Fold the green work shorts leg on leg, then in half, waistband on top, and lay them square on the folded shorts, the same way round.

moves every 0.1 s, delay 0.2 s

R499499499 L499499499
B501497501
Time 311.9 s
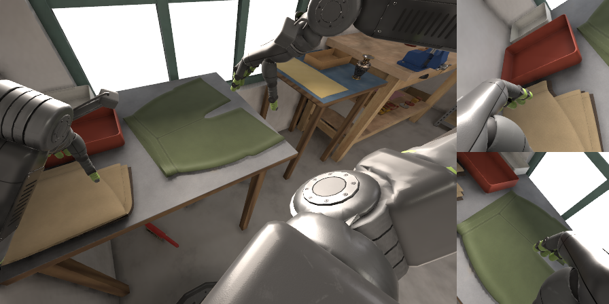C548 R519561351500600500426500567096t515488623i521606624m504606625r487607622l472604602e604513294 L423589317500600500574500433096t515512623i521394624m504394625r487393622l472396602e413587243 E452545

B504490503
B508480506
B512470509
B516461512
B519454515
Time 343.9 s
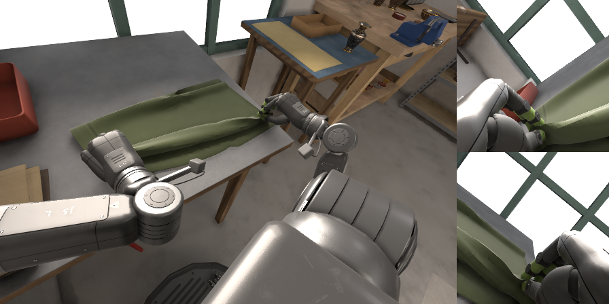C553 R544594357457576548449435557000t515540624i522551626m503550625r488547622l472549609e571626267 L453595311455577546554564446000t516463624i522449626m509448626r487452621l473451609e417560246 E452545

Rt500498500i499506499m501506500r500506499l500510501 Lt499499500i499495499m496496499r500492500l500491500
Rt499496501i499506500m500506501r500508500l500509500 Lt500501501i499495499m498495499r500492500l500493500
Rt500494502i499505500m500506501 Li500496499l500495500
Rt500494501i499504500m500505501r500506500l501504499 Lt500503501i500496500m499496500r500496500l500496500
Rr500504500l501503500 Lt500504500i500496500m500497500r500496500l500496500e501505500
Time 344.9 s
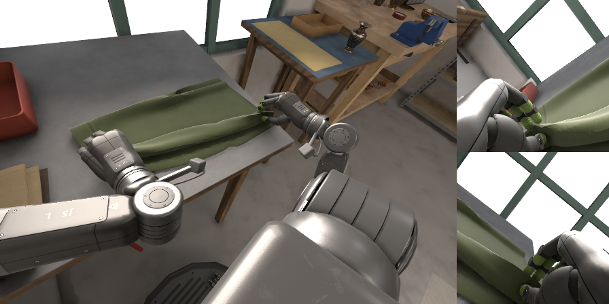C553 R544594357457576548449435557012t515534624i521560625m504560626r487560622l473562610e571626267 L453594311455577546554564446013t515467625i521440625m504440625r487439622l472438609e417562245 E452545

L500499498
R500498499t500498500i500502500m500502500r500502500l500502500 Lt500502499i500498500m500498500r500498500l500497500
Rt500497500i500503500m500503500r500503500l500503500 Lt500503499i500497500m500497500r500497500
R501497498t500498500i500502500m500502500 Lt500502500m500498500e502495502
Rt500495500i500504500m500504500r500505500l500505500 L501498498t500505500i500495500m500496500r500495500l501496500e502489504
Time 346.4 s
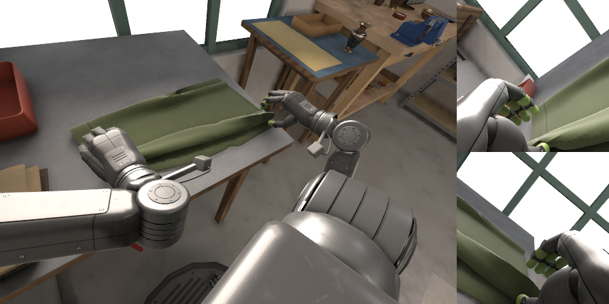C553 R547591354460580545447440559038t514521624i521573625m504573626r487573622l472575610e576624268 L457591308459581542557559443039t514480624i521426625m503426625r487426622l473424609e418551248 E452545

R507490492497500497500i500502500 L507489492496500496500l500498500e502486501
R505490494496500497500t500498500 L505489494495500495500m500499500e500492499
R503488496495500496500 L503488495494500494500
R502487496495500495500 L501487496494499494500
R502486497495500494500 L501487497494500494500
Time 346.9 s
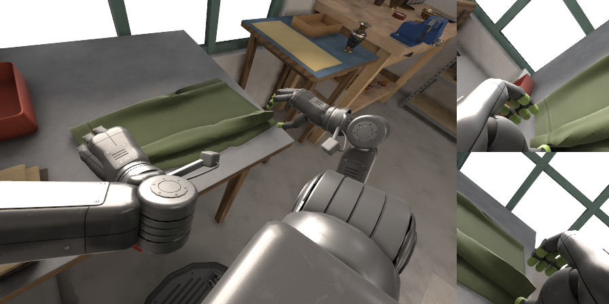C553 R551587350464585539443447563045t515517624i521577625m504577626r487577622l472579610e584619271 L461586304465587535561549438044t515483624i521424625m504423625r487423622l472421609e419542248 E452545

R502486497494500495500 L500486498494500494500e496491496
R501485498494500495500 L500485498494500493500e496486495
R501484499494500495500 L500484498494500494500e497484495
R500484499495500495500 L499484498494500494500e497486495
R500489499 L499489499496500496500e499490497
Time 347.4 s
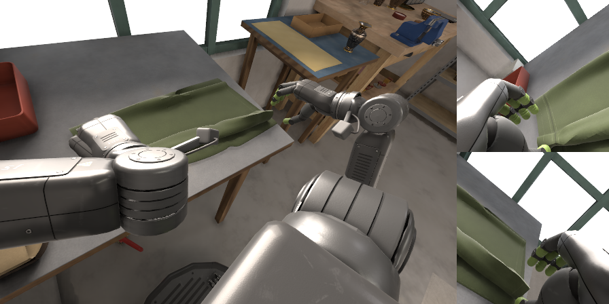C553 R552580349472591531439458568045t515517624i521577625m504577626r487577622l472579610e594611279 L462580303475593525566536434044t515483624i521424625m504423625r487423622l472421609e417538246 E452545

hold
L500498499
R500499499500500500500
hold
R496498499499500499500t500499500i500502500m500501499r500501500l500501500 L501499501499501499500t500502500i500498500m500499500r500498500l500499500
R490498500498499497500 L504499505498502498500e504495502
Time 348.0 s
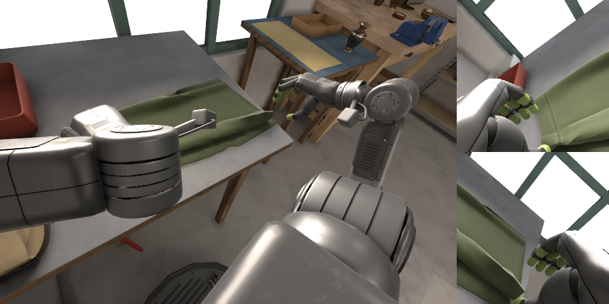C553 R552578349475593528438462569045t515517624i521577625m504577626r487577622l472579610e597607282 L462578303478595522567531433044t515483624i521424625m504423625r487423622l472421609e416535245 E452545

R483499500497497496500t500497500i500504500m500503500r500503500l500503500 L507499510497503498500t500504500i500496500m500497500r500496500l500497500e505489502
R480500501496496496500t500497500 L508500513497504497500e510483503
R478500501496496495500t500495500i500504500m500505500r500505500l500505500 L510500514496505497500t500505500i500495500m500495500r501495500l500495500e509486503
R476499501495496494500m500503500 L510500514495506496500e507495504
R475500501495496494500t500495500i500504500m500504500r500504500l500504500 L510500515495506496500t500504500i500496500m500495500r500496500l500496500e506501505
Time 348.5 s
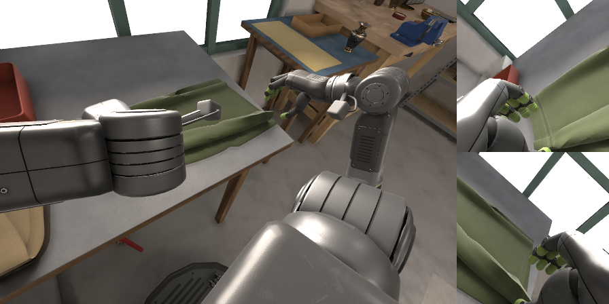C553 R545578349479595522433470568052t515513624i521581625m504581626r487581622l472583610e599602288 L465578307483597518564525428052t515487624i521419625m504420625r487419622l472417609e418530245 E452545

R475501501494495494500t500496500i500504500m500504500r500504500l500503500 L510502515494506495500t500504500i500497500m500496500r500497500e505504505
R477501501494495493500t500496500i500504500m500504500r500504500l500504499 L510502515494507495500t500504500i500496500m500496500r500496500l500496500
R478501501494495493500t500495500i500505500m500505500r500505500l500504499 L509502513494507495500t500505500i500495500m500496500r500495500l500496499
R481503501494495493500i500504500m500504500r500504500 L508503511494508495500
R484504501493495493500t500494500i500505500m500505500r500505500l500504498 L506504509494508494500t500506500i500495500m500495500r500495500l500495498
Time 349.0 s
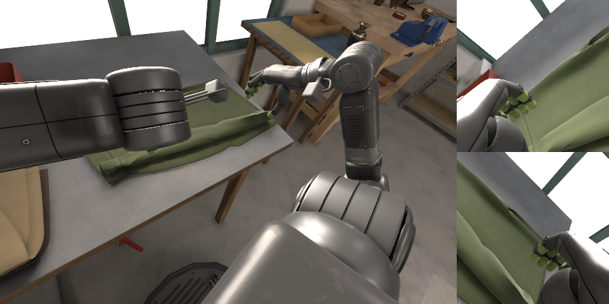C553 R534579350489599511425485565065t515507624i521587625m504587625r487587622l472590609e602591300 L470579315491599509557512419065t515493624i521413625m504413625r488412622l472410609e421532247 E452545

R488504500494495493500i500504500m500504500r500504500 L504505506494507495500t500504500l500497499
R492505499495495494500t500494500i500505500m500505500r500505500l500504498 L502505503495506496500t500506500i500495500m500494500r500495500l500496498
R496507499496496496500i500504500m500504500r500504500l500506498 L502508500497504497500t500503500m500497500r500497500l500498499
R499511499498498498500t500496500i500504500m500504500r500504500 L501512499t500504500i500496500m500496500r500496500l500496499
R500515499t500497500i500504500m500504500r500504500l499506497 L500516498t500503500i500497500m500497500r500497500l501499500
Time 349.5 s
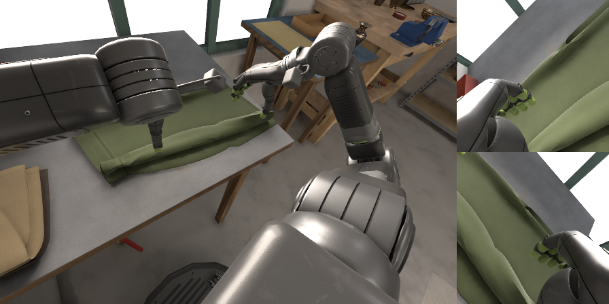C553 R529582350499600501420498559078t515500625i521593626m504593625r487594622l473591608e603582307 L473582317499600500549501413078t515500624i521407625m504407625r488406622l472406607e421535248 E452545

R501519498 L500519498t500503500i500497500m500497500r500497500l500498499
R501520498t500498500i500502500m500503500r500503500l499504498 L501520498t500503500i499497500m500497500r500497500l500498499
R500520498 L501520498
R500519499t500498500i500501500 L501519498t500502500m500498500r500498500e502507502
R501517498l500504498 L500517499i500499500l500497499
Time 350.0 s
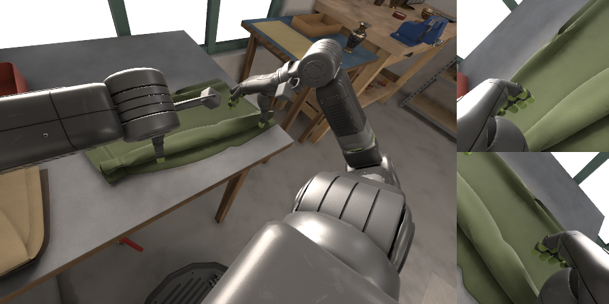C553 R529592350500600500419500559088t515495624i521598626m504599625r487599622l473595607e604587303 L473592317500600500548500412088t515505624i521401625m504402625r487401622l472403606e420541248 E452545

R501512498 L500512499
hold
hold
Rl499503499
hold
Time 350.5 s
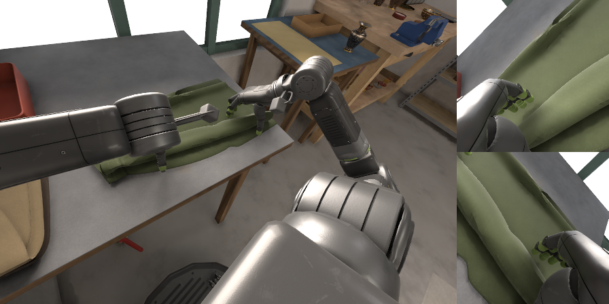C553 R529598350500600500419500559090t515494624i521599626m504599625r487599622l473597606e604589299 L473598317500600500548500412090t515506624i521400625m504401625r487400622l472400605e420543249 E452545

L501499498
R502499497 L502499497
R504500495 L504500495
R506500493 L506500493
R507500492 L508501491
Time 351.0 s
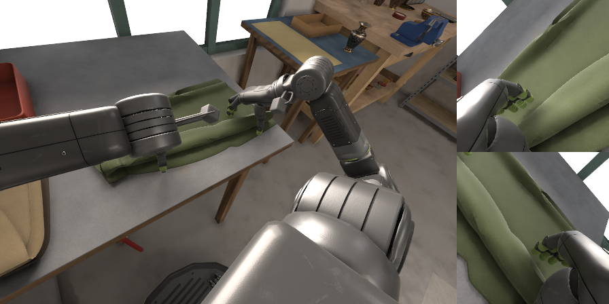C553 R530598349500600500419500559090t515494624i521599626m504599625r487599622l472600605e604590298 L474598317500600500548500413090t515506624i521400625m504401625r487400622l472400605e420543249 E452545

R508500491 L509501490
R508500491r501499500l500499500 L510501490t500499500i500501500
R509499490t500505501i500498501m500499500r501495500l500495502 L510500489
R510498490t500502500i500498500m500498500r500498500l500501500 L510499489t500499500i500501500m500501500r500501500l500501500
R510498490t500506501i500497500r500496500l500497502 L511498488
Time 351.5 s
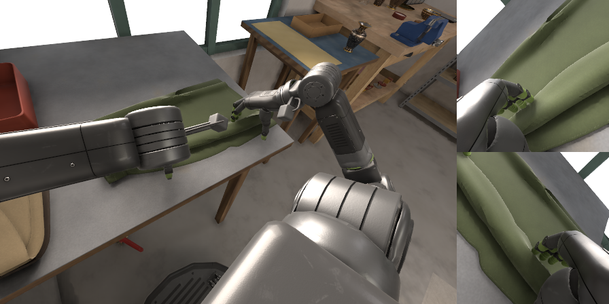C553 R534598345500600500419500559089t515495625i521599626m504599625r488598622l472598605e605593293 L478599312500600500548500413089t515505624i521401625m504401625r487400622l472400605e421544250 E452545

R509498490t500515502i499492501m500496500 L511498489t500499500i500501500l500501501
R509498489t500500499i500499500m500499500r500501500l500499501 L511497489
R509498490t500506500i500497500m500498500r500497500l500497501 L510497490t500498500r500502500l500502501
R508497491t500492498i500503499r500501500l500501500 L509497490t500499500i500501500m500501500r500501500l500501500e507495504
R507497492t501500500i500501500m500498500r500497500l500498501 L509497491
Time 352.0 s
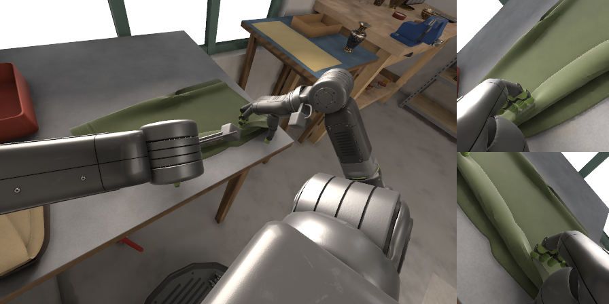C553 R538598341500600500419500559076t515504626i521594626m504596625r488595622l472596607e605595289 L483598308500600500548500413087t515504624i521402625m504402625r487401622l472402605e423544251 E452545

R506497493t500507500i500497500m500496500r500496500l500499500 L507497492m500501500l500499500
R505498494t500498500i500499500m500499500r500501500l500503499 L506497493
R503497496m500501500r500502500
L501498498
hold
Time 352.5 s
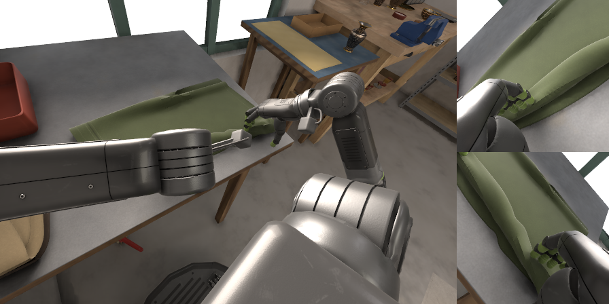C553 R541597338500600500419500559077t515502625i521593626m504593625r488594622l472595607e606597284 L486597304500600500548500412085t515503624i521403625m504403625r488402622l472402606e425543252 E452545

R499499499
hold
hold
hold
R499499499
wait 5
Rt500498500i500501500 L500498499
R501499498t501500500r500498500l500497501 L500494499
R502498497t500508501i500496500m500497500r500495500l500495502 L500489499
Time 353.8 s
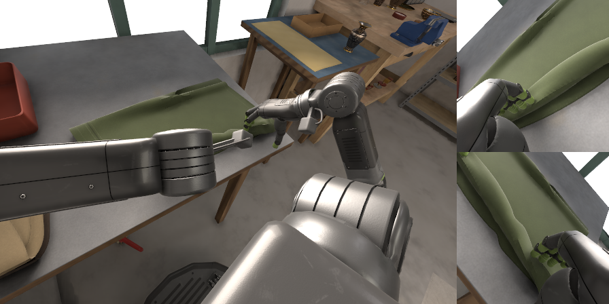C553 R541597338500600500419500559081t515499625i521594626m504594625r488595622l472596607e606597285 L486597304500600500548500413085t515503624i521403625m504403625r488402622l472402606e425542252 E452545

R503498495t500503500i500499500m500499500r500499500l500499500 L500485499
R504498495t500509501i500496501m500497500r500497500l500498501 L500484499
R504498494t500496499i500500499m500499500r500502500l500502499 L500486499
R505498494t500499500i500499500r500498500l500499501 L499489500
R505498494t500511500i500494500m500496500r500497500l500497501 L498493503
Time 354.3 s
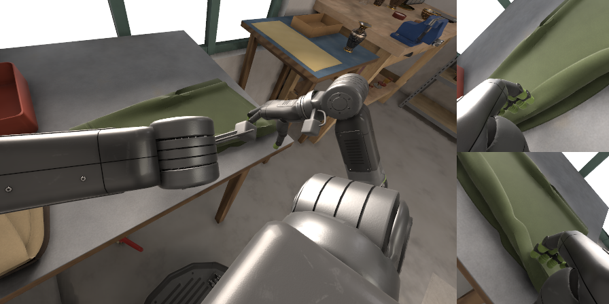C553 R543596336500600500419500559072t515505626i521591626m504592625r488591622l472593608e606597283 L487591304500600500548500413085t515503624i521403625m504403625r488402622l472402606e425540252 E452545

R505498494t500501499i500499500m500498500r500499500l500501500 L495497507
R505498494t500504500i500497500m500498500r500496500l500497501 L492499513
R505498494t500494499i500501499r500500499l501500500 L488499518
R506498494500499500500t500498500 L487499520
R506498494500497500500t500499500i500499500m500498500r500501500l500501500 L487499520
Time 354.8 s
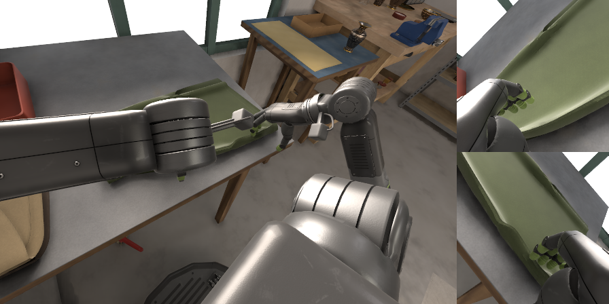C553 R545596334500600500419500559067t515507625i521588626m504589625r488589622l472590609e606598280 L484589308500600500548500413085t515503624i521403625m504403625r488402622l472402606e425539251 E452545

R506497495500496500500t500504500i500497500r500495500l499496500 L489500516e501498500
R505497496500496500500t500500499i500498500r500498501l499499500 L491500512
R505498495500497500500t500502500i500498500m500499500r500496500l500497500 L493504508
R505499495500497500500t500511499i500493500m500495499r500495500l500496500 L495509505
R504498496500497500500t500502500i500498500m500499500r500498500l500498500e504497496 L496512502
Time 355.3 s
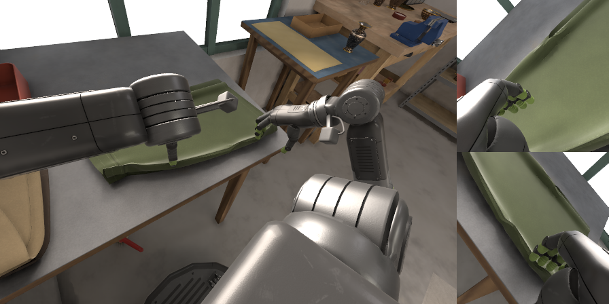C553 R548596332500600500416500554066t515507624i521586625m504588625r488586622l472588609e606599277 L479590317500600500548500413085t515503624i521403625m504403625r488402622l472402606e424540251 E452545

R504498497500497500500t500507500i500496500m500498500r500496500l500496500e506494495 L497513501
R504498497500497499500t500495500i500503500m500501500r500503500l500502500e505494496 L498514501
R503498497e502498497 L499512500
R501499497500499500500i500503500l501502500 L499507499
Rl500502500 L499503499
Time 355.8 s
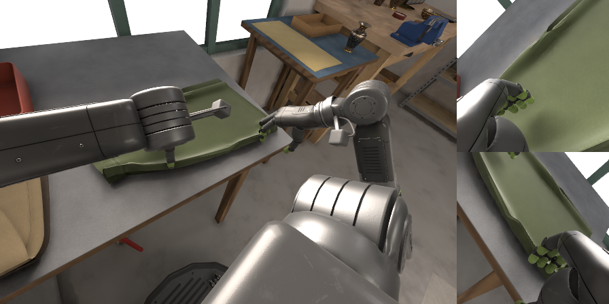C553 R550595330500600500414500550059t515510624i521584625m504586625r488584622l472586609e607597275 L477597318500600500548500413085t515503624i521403625m504403625r488402622l472402606e424544251 E452545

hold
hold
hold
R500496500 L503499497
R500494500i500501500r500501500l500501500 L505499495
R500491501501500501500 L507499493
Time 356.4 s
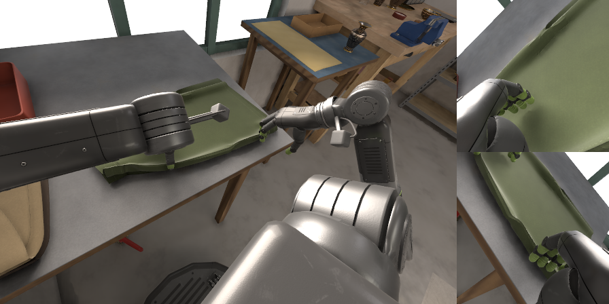C553 R550595330500600500413500550062t515508624i521585625m504586625r488585621l472588609e607597275 L478598318500600500549500413085t515503624i521403625m504403625r488402622l472402606e424544251 E452545

R500490501501501501500t500499500 L507499492
R500489501501501502500 L508500491
R500489502r500501500 L509500491
R500489502501501502500 L510500490
R500488503t500499500i500501500m500501500 L510499489
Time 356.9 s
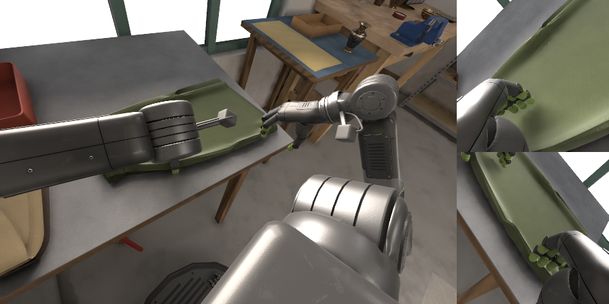C553 R550591331498600501414497551063t515508624i521586625m504586625r488586621l472589609e608596278 L482598315500600500548500412085t515503624i521403625m504403625r488402622l472402606e425544252 E452545

R500487503501501502500 L510499488
R499486504502501502500r500501500l500501500 L511500488t500499500i500501500m500501500r500501500l500501500e506497503
R499487504502501502500 L511500487
R499487505501501502500t500499500i500501500m500501500 L511500486500501500500t500498500i500502500m500503500l500502501
R499488505501501502500 L510499486500502500500t500494501i500503501m500501500r500502500
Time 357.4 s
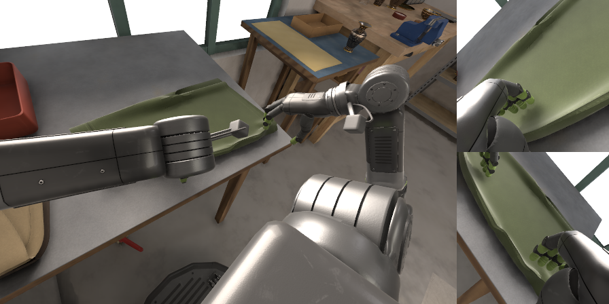C553 R550586333495600503415494552065t515507624i521587625m504587625r488587621l472590609e608595281 L486598310500600500548500413084t515503624i521404625m504403625r488403622l472403606e426544253 E452545

R499488506501501502500t500498500i500502500m500502500r500502500l500501500 L509499486500503500500t500497500i500502500m500502500r500501500l500502501
R499488506502502502500 L509499486t500494500i500503500r500503500
R498489506t500498500i500502500m500502500r500502500l500502499 L509500486499502500500t500488500i500506500m500504500r500504500l500503501
R498489506501502501500 L510500487499502500500t500499500i500502500
R498490506501502501500t500498500i500502500m500502500r500502500l500503499 L510500488500502500500t500492500i500505500m500504500r500507500l500505502
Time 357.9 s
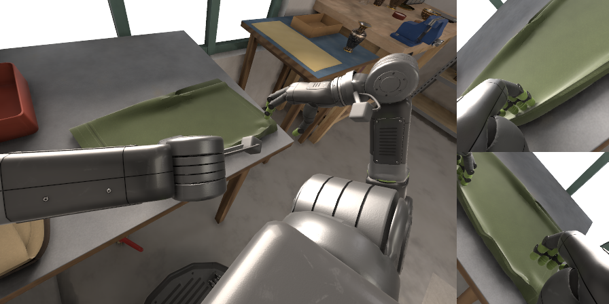C553 R550580337491599506417490554068t515505624i521589625m504589625r487589621l472590609e608592286 L491598303500600500545500411072t515495625i521409626m504406625r488406622l472406607e428544254 E452545

R498491506501503502500 L510500490t500504500i500501500m500502500r500501500l500502501
R497491507t500498500i500502500m500502500r500502500l500504499 L510500490t500497500r500505500l500504501
R497492507501502501500l500502499 L509499491t500487499i500506500m500505500r500505500l500504501
R498493506501502501500t500498500r500501500l500502499 L508499492t500499500i500503500r500504500l500502500e508497504
R498494505 L507499493t500494500i500504500r500505500l500504500
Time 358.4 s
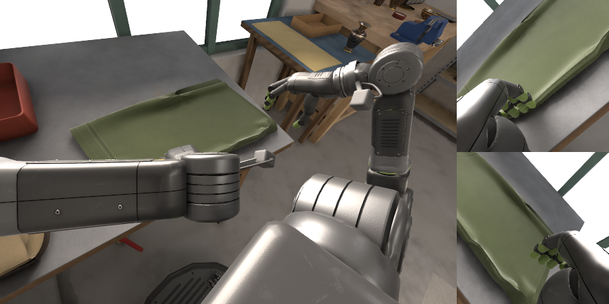C553 R548576340490599507419487557073t515503624i521591625m504591625r487592622l473592608e608590290 L496599298500600500544500410062t515489625i521413626m504410625r488413622l472412609e430545255 E452545

R498495504501501501500 L506500494t500508500i501499500r500499500l500499500
R499496502 Lr500499500l500499500
Li500499500
Lt500502500
R499499499
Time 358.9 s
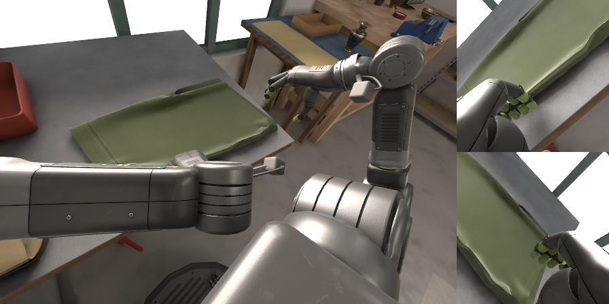C553 R548574342488599508420486558074t515502624i521591625m504591625r487592622l473591609e608589291 L499598296500600500544500410061t515491625i521415626m504414625r488414622l472412609e432544256 E452545

hold
L500499499
R500498499 L500498499
R500494498e499497500 L500494499e502504499
R500486498e498492502 L500486499e503506496
R500477498501500500500e498485502 L500477499501500501500e504502493
R501471498e499479504 L500471498e505498491
R501469498e499476505 L500469498e506495491
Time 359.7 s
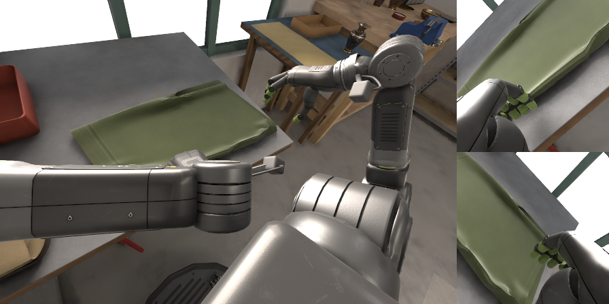C553 R547574343488599508420486558074t515502624i521591625m504591625r487592622l473591609e607590293 L498598297500600500544500410062t515492625i521415626m504414625r488414622l472412609e432547256 E452545

R500470499e500476505 L500472499e506493491
R499475500e500478502 L500476500e506491491
R499477500500500500500e500478500 L499477500e505490491
R499477500e500479500 L499477500e505491491
R498476500e500479501 L499477499e506493491
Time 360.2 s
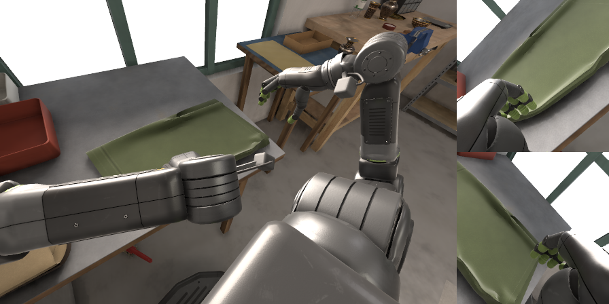C551 R540575349488599509419485557074t515502624i521591625m504591625r487592622l473591609e600593302 L491600303499600501545501410062t515492625i521415626m504414625r488414622l472412609e427559257 E452545

R498478500e499480501 L499479499e507496491
R498480500e498481499 L499481500499500499500e508499491
R499486500e497486496 L499487500e509504490
R498494500499500499500e497494498 Le508512493
L499499499
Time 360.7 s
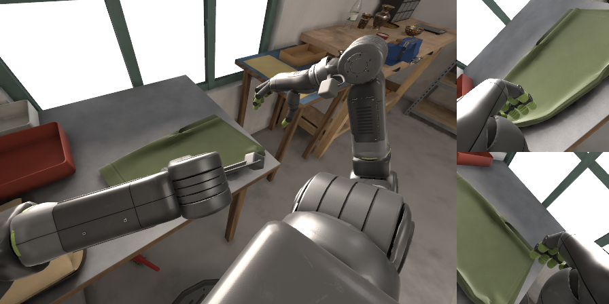C549 R534578354488599509419485557074t515502624i521591625m504591625r487592622l473591609e594595308 L486602308499600501545501411062t515492625i521415626m504414625r488414622l472412609e424569257 E452545

hold
hold
hold
hold
B501497500
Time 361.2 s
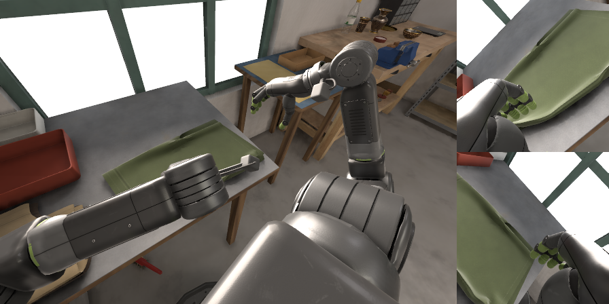C548 R533580355489599508419486557074t515502624i521591625m504591625r487592622l473591609e592597309 L484605309500600500545500411062t515492625i521415626m504414625r488414622l472412609e425576255 E452545

B502489501
R500499500 B504477502
B506466504
B508457504
B509450505
B510446505
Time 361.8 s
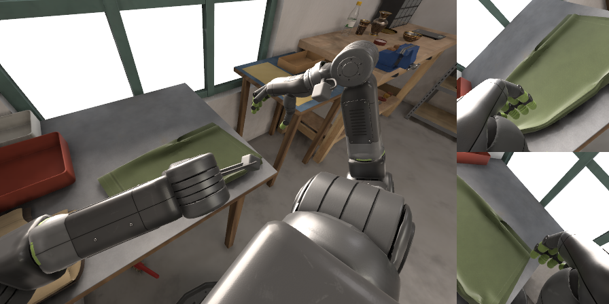C548 R533580356489599508419486557074t515502624i521591625m504591625r487592622l473591609e593597312 L485604309500600500545500411062t515492625i521415626m504414625r488414622l472412609e427576259 E452545

B510446506
B510447505
R497498498501500500500 B509452505
B508460504
B506469503
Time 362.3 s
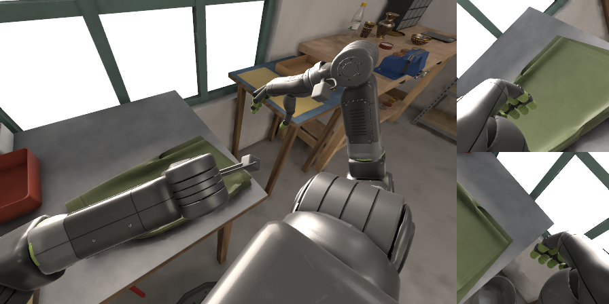C548 R533580355489599508419486557074t515502624i521591625m504591625r487592622l473591609e592597308 L484604309500600500545500411062t515492625i521415626m504414625r488414622l472412609e425576255 E452545

B504479502
hold
hold
hold
hold
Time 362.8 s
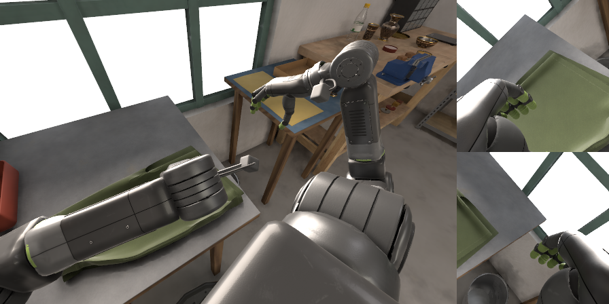C548 R532580354488599508419486557074t515502624i521591625m504591625r487592622l473591609e591597307 L484605308500600500545500411062t515492625i521415626m504414625r488414622l472412609e423576254 E452545

hold
hold
hold
hold
hold
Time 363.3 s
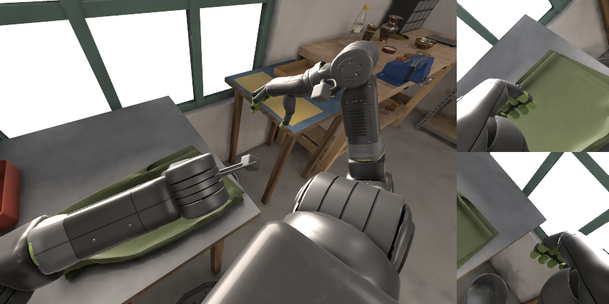C548 R533580355488599508419486557074t515502624i521591625m504591625r487592622l473591609e591597308 L484605309500600500545500411062t515492625i521415626m504414625r488414622l472412609e425576255 E452545

L488498498e490492497
L477497496e478483493
L467495495e468474488
L464495493500501500500e465469484
L459494492e463465479
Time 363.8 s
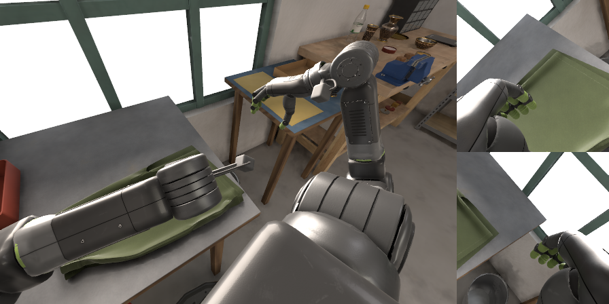C548 R533580355489599508419486557074t515502624i521591625m504591625r487592622l473591609e591597308 L480604308499600500545500411062t515492625i521415626m504414625r488414622l472412609e420573254 E452545

L457494491e463466475
L455493490e465476471
L452494488500501499500e466487465
L450494485
L449494482
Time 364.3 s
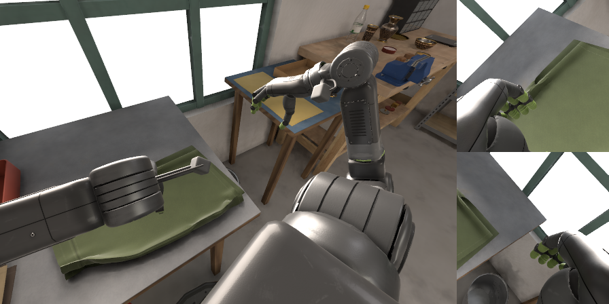C548 R533580355489599508419486557074t515502624i521591625m504591625r487592622l473591609e592597309 L459601304499600500544500410062t515492625i521415626m504414625r488414622l472412609e399558240 E452545

L449495479
L450496476500501500500
L451496472e476496446
L454497469
L457498465499501500500
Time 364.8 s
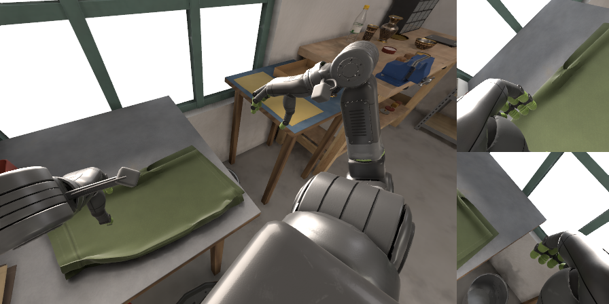C548 R533580355489599508419486557074t515502624i521591625m504591625r487592622l473591609e592597309 L437599296500600501543500410062t515492625i521415626m504414625r488414622l472412609e388558221 E452545

L459499463499502500500
L460499460500503500500
L460499459500503500500
L462500459500503500500e502496434
L462500459500503500500e508494437
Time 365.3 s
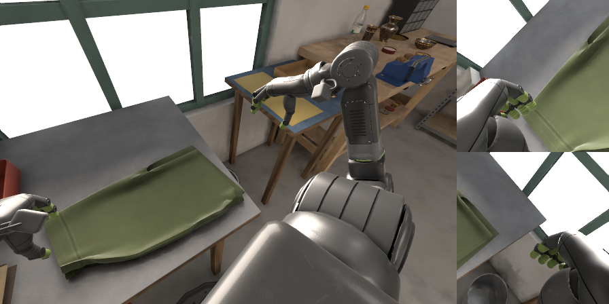C548 R533580356489599508419486557074t515502624i521591625m504591625r487592622l473591609e592598309 L417599279500600500540500409062t515492625i521415626m504414625r488414622l472412609e380557192 E452545

L463500459500503500500e512494438
L464500460500502500500
L465501461500502500500
L467501462500502500500
L469501464500502500500
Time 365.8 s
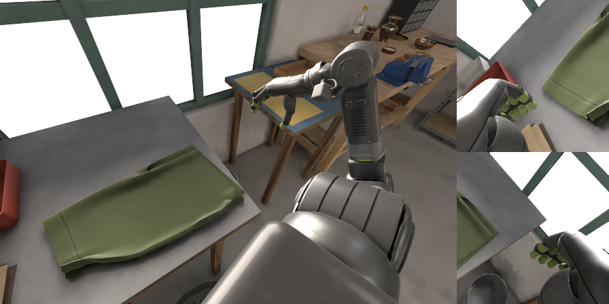C548 R533580356489599508419486557074t515502624i521591625m504591625r487592622l473591609e592597309 L397599258500600501536501407062t515492625i521415626m504414625r488414622l472412609e386555156 E452545

L472501466499502500500
L474501469499502500500
L475501471500502500500
L478501474
L481501477500501500500
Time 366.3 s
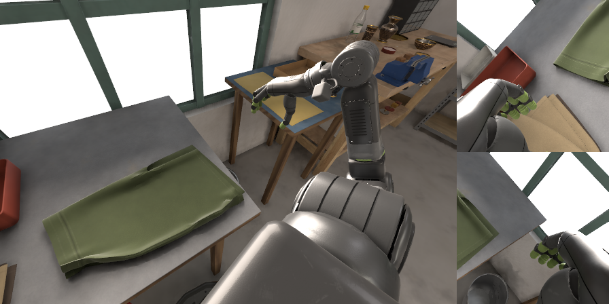C548 R533580356489599508419486557074t515502624i521591625m504591625r487592622l473591609e592597309 L383599241500600500532500405062t515492625i521415626m504414625r488414622l472412609e396553139 E452545

L489501486
L495501494
hold
L499500501
hold
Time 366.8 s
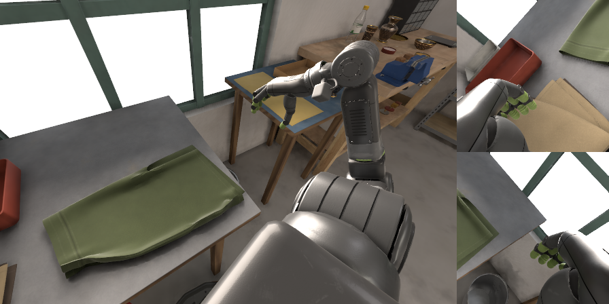C548 R533580356489599509419486557074t515502624i521591625m504591625r487592622l473591609e592597309 L377600233500600501531501405062t515492625i521415626m504414625r488414622l472412609e400553134 E452545

hold
hold
L498500502
hold
hold
hold
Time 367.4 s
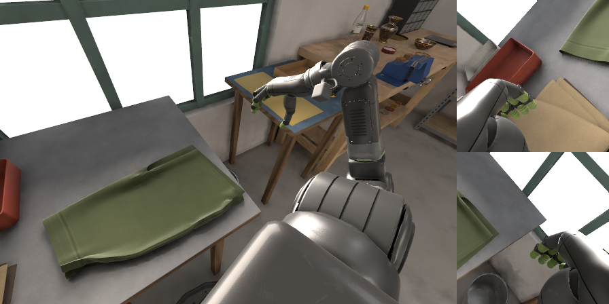C548 R533580356489599509419486557074t515502624i521591625m504591625r487592622l473591609e592597309 L377600234500600500531501405062t515492625i521415626m504414625r488414622l472412609e399553134 E452545

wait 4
Re499500500 Le500506501
hold
Le501509501
L499500501
Le500510502
